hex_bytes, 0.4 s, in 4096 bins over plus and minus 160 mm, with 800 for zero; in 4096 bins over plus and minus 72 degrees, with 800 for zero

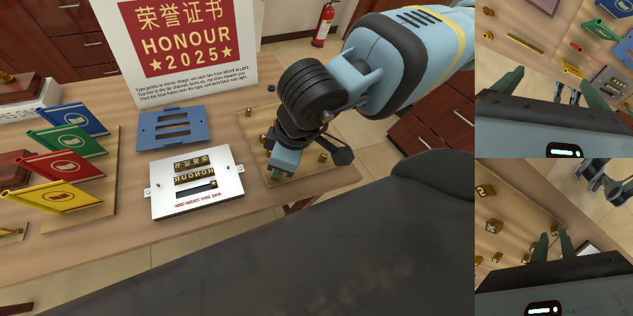R 97 372 203, 0 100 0, -39 0 -92, 23. L -437 193 105, 0 100 0, 85 0 53, 110. Base. Head -20 58. Camera 426, 0 85 53, 100 0 0

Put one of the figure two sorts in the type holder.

8008188F8800800800C9C800800800800800800000800800800800800
